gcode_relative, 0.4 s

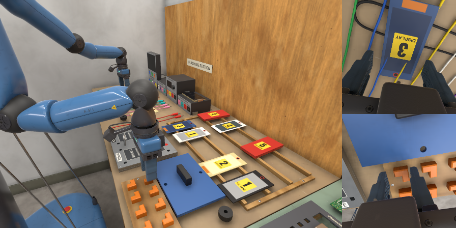R 359 -396 34, 0 0 -100, -13 -99 0, 35. L 591 480 24, 0 0 -100, 11 -99 0, 78. Base. Camera 196 -800 405, 46 78 -42, 85 -52 -2

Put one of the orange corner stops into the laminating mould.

T1 G91 G1 X-2.7 Y-3.4 Z-10.0
